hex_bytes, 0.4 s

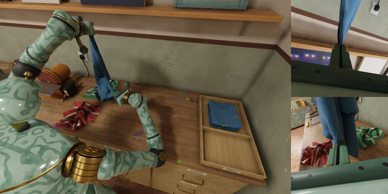R -207 552 631, -80 20 56, 57 1 82, 4. L -275 204 683, -1 35 94, -100 1 -2, 3. Base. Camera 738, -1 68 73, 100 1 0

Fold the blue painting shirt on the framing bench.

8A585677A73C7B46F3FFF7EB8CD8468678286EDF1E800800800
